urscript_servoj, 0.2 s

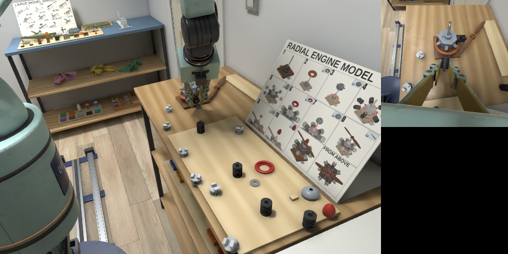R joints 2 45 133 -85 -30 7, 621 149 865, 10 50 -86, 97 -22 -1, 25. Torso joints 166. Camera 292 -753 1353, 26 80 -53, 93 -36 -9
servoj([0.0367, 0.7817, 2.3127, -1.4832, -0.5319, 0.1184])
rq_move(219)
set_torso([0.166])

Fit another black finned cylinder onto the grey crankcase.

servoj([0.0218, 0.7815, 2.3128, -1.4673, -0.5307, 0.1174])
rq_move(220)
